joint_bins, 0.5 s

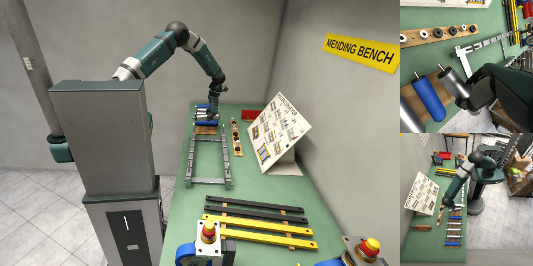R joints 53 50 86 62 114, 391 -396 114, 43 34 -83, -88 -5 -48, 19, tips 16 24 124, 16 71 126, 6 44 63. Torso joints 750. Base. Camera -685 -223 654, 85 -10 -52, -10 -99 2

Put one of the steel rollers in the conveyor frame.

141 107 144 122 45 12 128 128 128 128 128 128 128 129 128 128 128 128 128
